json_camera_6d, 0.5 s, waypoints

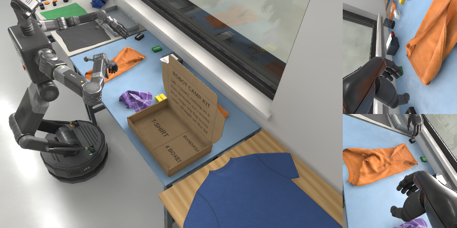R -410 -263 1921, -1 68 73, 20 -71 67, 40, tips 15 19 124, 21 74 125, 4 74 125, -12 75 122, -28 77 109. L -374 -605 2267, 40 34 85, -70 -49 53, 45, tips 15 -17 124, 21 -77 125, 4 -77 125, -13 -77 122, -28 -79 110. Base. Camera 1385, 1 -68 -74
{"right": {"position": [-0.410, -0.263, 1.921], "rotation": [-0.980, -0.155, 0.128, 0.201, -0.715, 0.670], "gripper": 0.040, "thumb": [0.015, 0.019, 0.124], "index": [0.021, 0.074, 0.125], "middle": [0.004, 0.074, 0.125], "ring": [-0.012, 0.075, 0.122], "little": [-0.028, 0.077, 0.109]}, "left": {"position": [-0.374, -0.605, 2.267], "rotation": [-0.593, 0.804, -0.045, -0.698, -0.486, 0.527], "gripper": 0.045, "thumb": [0.015, -0.017, 0.124], "index": [0.021, -0.077, 0.125], "middle": [0.004, -0.077, 0.125], "ring": [-0.013, -0.077, 0.122], "little": [-0.028, -0.079, 0.110]}, "base": [0.000, 0.000, 0.000]}

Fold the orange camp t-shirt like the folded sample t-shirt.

{"right": {"position": [-0.409, -0.232, 1.956], "rotation": [-0.980, -0.153, 0.129, 0.200, -0.716, 0.669], "gripper": 0.040, "thumb": [0.015, 0.019, 0.124], "index": [0.021, 0.074, 0.125], "middle": [0.004, 0.074, 0.125], "ring": [-0.012, 0.076, 0.122], "little": [-0.028, 0.078, 0.109]}, "left": {"position": [-0.374, -0.575, 2.302], "rotation": [-0.596, 0.802, -0.046, -0.699, -0.489, 0.523], "gripper": 0.046, "thumb": [0.015, -0.016, 0.124], "index": [0.021, -0.077, 0.125], "middle": [0.004, -0.076, 0.125], "ring": [-0.013, -0.077, 0.122], "little": [-0.028, -0.079, 0.110]}, "base": [0.000, 0.000, 0.000]}
